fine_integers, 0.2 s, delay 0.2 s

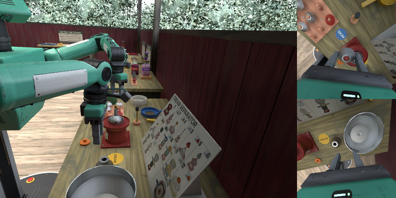R 456 -294 210, 0 -1 -100, -7 -100 1, 41. L 503 88 211, -1 1 -100, 66 -75 -1, 55. Base. Camera 532 -791 537, 15 92 -37, 99 -13 6
45603,-29410,21029,31297,-1100,49,4096,50273,8785,21147,-29310,-10991,38,5489,0,0,0

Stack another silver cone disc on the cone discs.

45601,-29449,21016,31298,-1104,62,4096,50051,771,21572,-29362,-11005,23,5189,-2,-2,-4
